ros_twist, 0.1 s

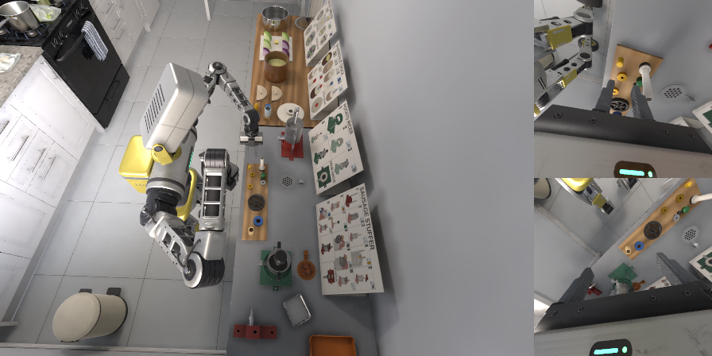R 260 -119 381, 0 0 -100, 50 87 1, 110. L 322 220 125, 1 -32 -95, 100 7 -2, 30. Base. Camera 396 -484 1161, 1 48 -88, 100 4 3

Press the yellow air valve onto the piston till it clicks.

right_twist: {linear: {x: 0.000, y: 0.000, z: 0.000}, angular: {x: 0.00, y: 0.00, z: 0.00}}
right_gripper: {position: 0.110}
left_twist: {linear: {x: -0.027, y: -0.040, z: -0.105}, angular: {x: 0.00, y: -0.06, z: -0.14}}
left_gripper: {position: 0.030}
cmd_vel: {linear: {x: 0.000, y: 0.000}, angular: {z: 0.00}}
